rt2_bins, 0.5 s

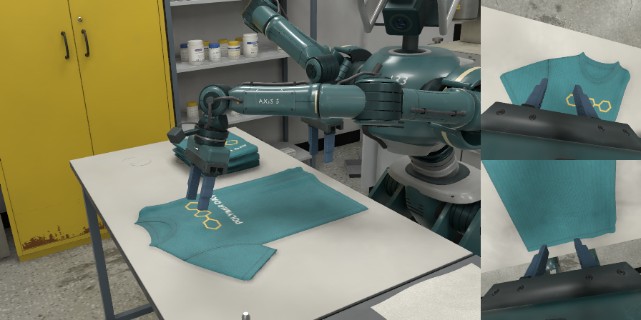R 286 -11 914, 0 -1 -100, -1 -100 1, 50. L 640 50 909, 30 1 -96, 1 -100 -1, 50. Base. Camera 962 920 1348, -41 -84 -36, -89 46 -5

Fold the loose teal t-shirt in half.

0 111 160 79 128 128 128 138 161 124 82 128 118 128 139 128 128 128
